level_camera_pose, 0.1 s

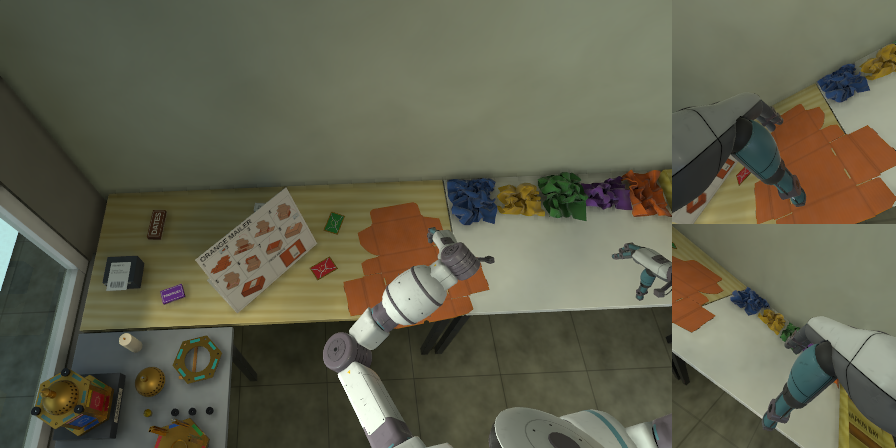R 919 1444 585, 0 100 0, -20 0 98, 119, tips 21 -14 152, 30 130 154, 6 130 155. L 333 1473 668, 0 100 0, 20 0 -98, 119, tips 22 14 152, 30 -130 154, 6 -126 155. Base. Camera 2578, -1 88 47, 100 1 0
R730861396500600500480500598119t500500500i500500500m500500500 L583868417500600500520500402119t500500500i500500500m500500500 B500500500

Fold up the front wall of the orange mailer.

L583868417500600500520500402090i493500499m502566457
